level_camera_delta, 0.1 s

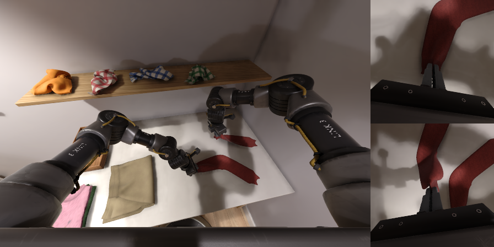R 190 599 451, 21 97 11, 44 1 -90, 4. L 62 714 295, 46 87 18, 36 0 -93, 4. Base. Head 0 48. Camera 1527, 0 74 67, 100 0 0

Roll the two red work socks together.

R508476493501501497496 L476500506500503500502 B500500500 E501500
